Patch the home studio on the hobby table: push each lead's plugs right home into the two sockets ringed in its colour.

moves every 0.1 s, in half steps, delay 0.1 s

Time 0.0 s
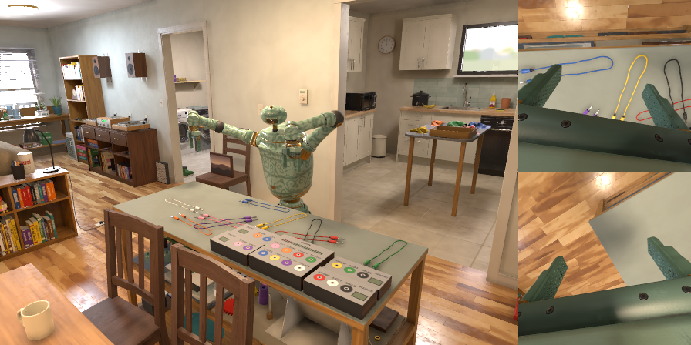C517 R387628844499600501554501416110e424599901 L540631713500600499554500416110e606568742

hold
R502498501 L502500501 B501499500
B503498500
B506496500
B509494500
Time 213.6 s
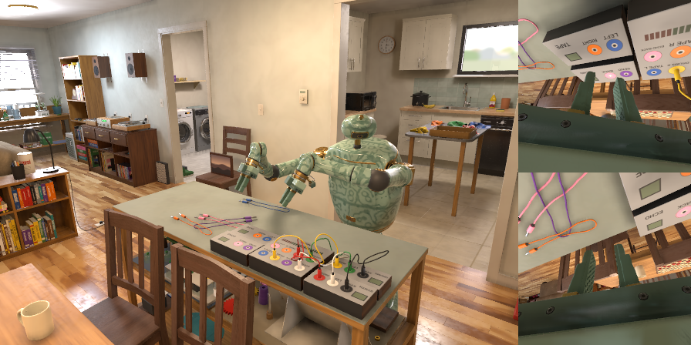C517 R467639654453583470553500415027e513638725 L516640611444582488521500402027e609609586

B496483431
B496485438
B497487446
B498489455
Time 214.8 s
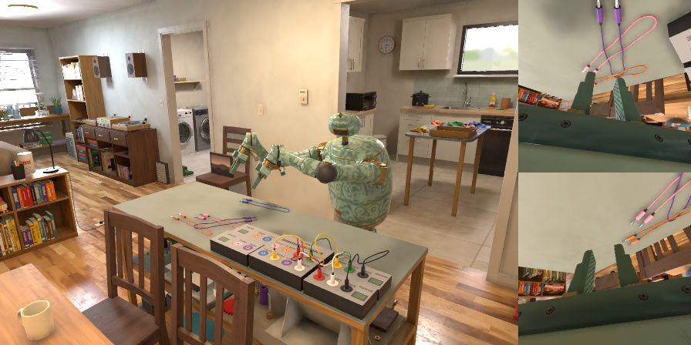C517 R455639726446583487523500403027e521638778 L487640670443582506488500401027e568609616

hold
R502498501506494502500
R503500502512488503500
R506502502518482505500
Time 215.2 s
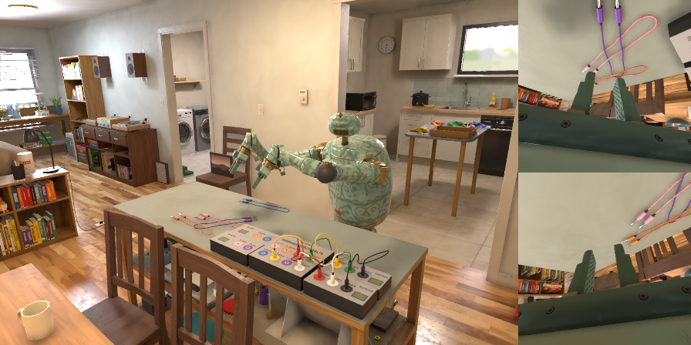C517 R455639727445583488526503403027e521638778 L487640670443582506488500401027e568609616

R508504503523476508500
R512506503526474507500
R515508503527474506500
R515510503527474506500
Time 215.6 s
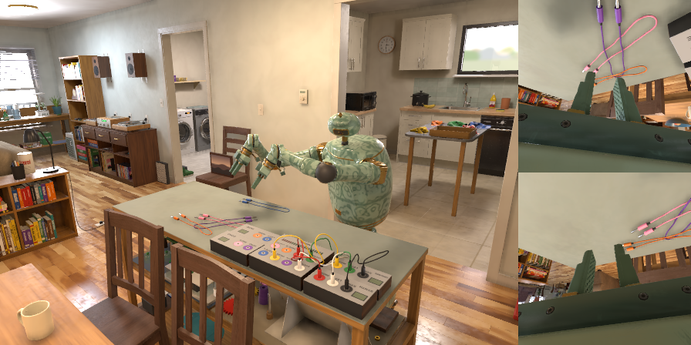C517 R457640727443582493542521412027e521638779 L487640670443582506488500401027e568609616

R516512505527474506500
R517512506527474506500
R518512505527474503500
R521514504528474501500
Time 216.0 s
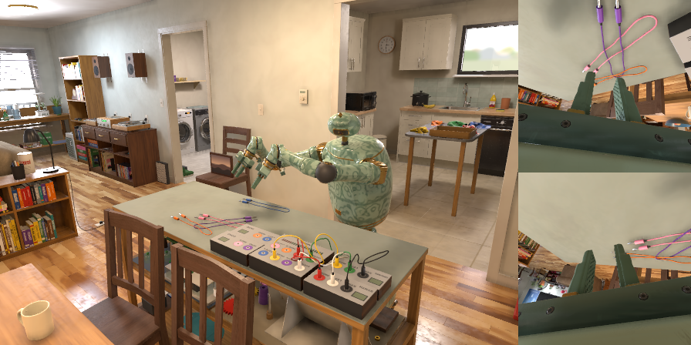C517 R461643728441581498557540428027e522640781 L487640670443582506488500401027e568609616

R521516504529474502500
R521516504528476504500
R521516504528476504500
R521516504529476502500
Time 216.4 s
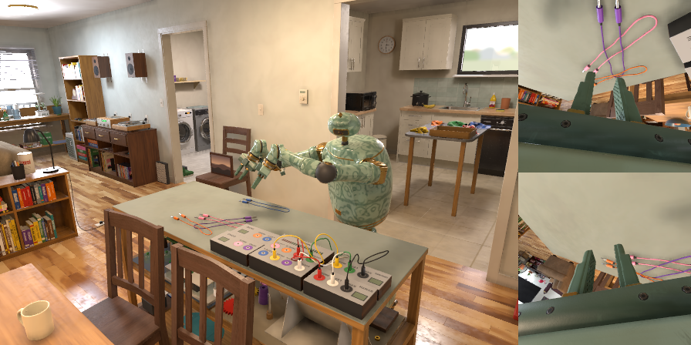C517 R465646729439579504568554450027e523641783 L487640670443582506488500401027e568609616

R522516507531476501500
R523516505529478500500e501494513
R523518505529478500500e500488514
R523518505532478499500e500486514
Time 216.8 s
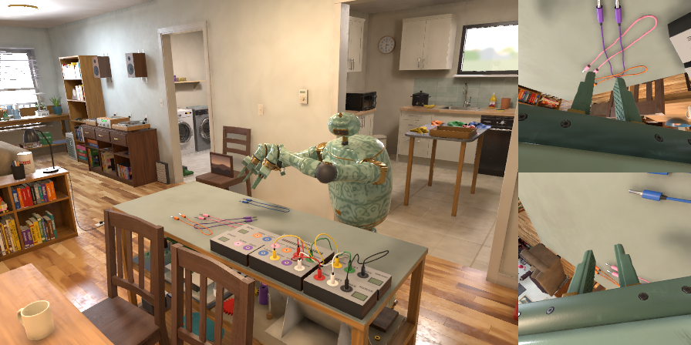C517 R470650730437577511574563477027e523641785 L487640670443582506488500401027e568609616

R523518505530478498500e499482513
R521520504530478498500e499480513
R522520507531478496500e499476513
R523520505531478496500e499476509
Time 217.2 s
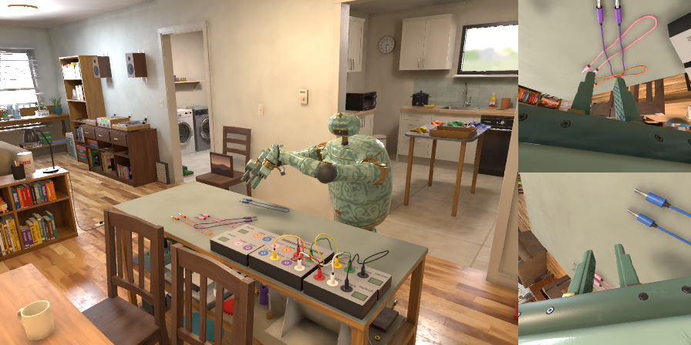C517 R474655731436575518576564505027e523638789 L487640670443582506488500401027e568609616

R523520505531480496500e497472508
R522520507531480496500e496474502
R520522506532480495500e497476501
R520522506532480495500e496476495
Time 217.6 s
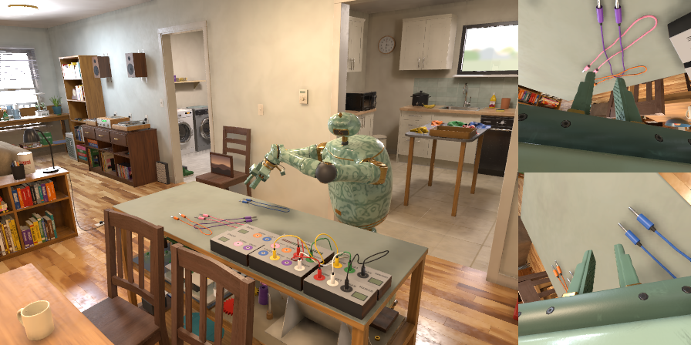C517 R478660733435571525575558532027e523632790 L487640670443582506488500401027e568609616

R522520507532480495500e496474495
R520522506532482492500e495476490
R517522506532482492500e495470485
R517524506533484493500e494466484
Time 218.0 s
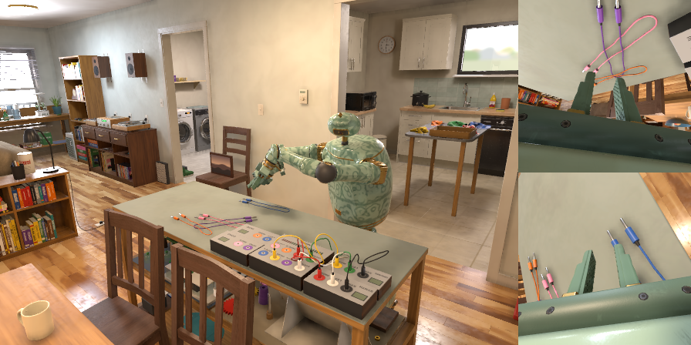C517 R482665734434568533572543555027e522627789 L487640670443582506488500401027e568609616

R516524508534484491500e494472480
R513524509533484490500e495476478
R511524509533486490500e495480478
R509524508533486490500e495480471
